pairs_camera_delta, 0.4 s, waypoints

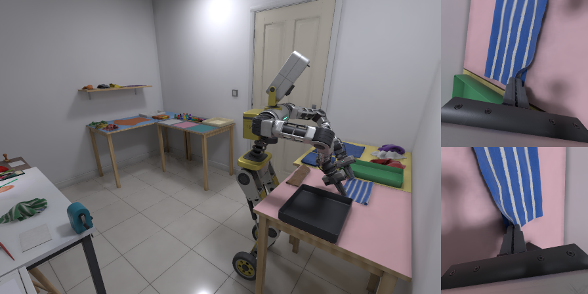R 670 252 1167, 49 87 -10, 60 -41 -68, 2. L 824 184 1345, 33 91 -26, -60 42 69, 2. Base. Camera 1429, -2 -94 -34

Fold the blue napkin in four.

R: position x=+4 y=+2 z=-2 grip=+3 | L: position x=+3 y=+4 z=-4 rotation rx=-0.1 ry=+0.0 rz=-0.1 grip=-2 | base forward=+0 left=+0 turn_left=+0.0
